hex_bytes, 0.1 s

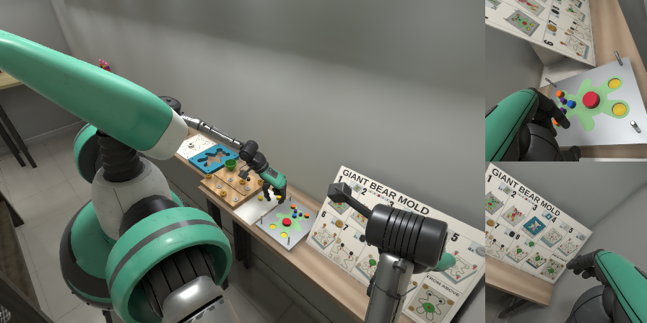R 248 441 259, 0 100 0, 83 0 55, 96, tips 15 -12 123, 21 106 124, 4 106 125, -13 107 122, -28 104 102. L 97 735 731, 1 100 0, -93 1 38, 14, tips 15 -27 124, 15 -69 125, 6 -43 74, -10 -40 65, -21 -39 59. Base. Camera 810, -2 60 80, 100 3 0

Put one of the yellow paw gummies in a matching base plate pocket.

8008008008008008000008008008008008008008008008008008008008008008007618CE8288077F67C5D27800800800800800800800800800800800800800800800800800800
